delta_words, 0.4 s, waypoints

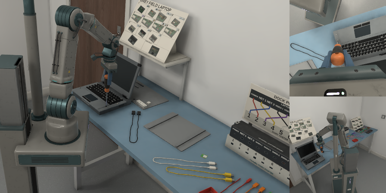R -138 811 1613, -4 100 -3, -49 0 87, 31. Base. Camera 1013, 4 48 87, 100 -8 0

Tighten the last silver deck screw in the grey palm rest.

R right 1 near 1 cw 2 close 10 B500500500
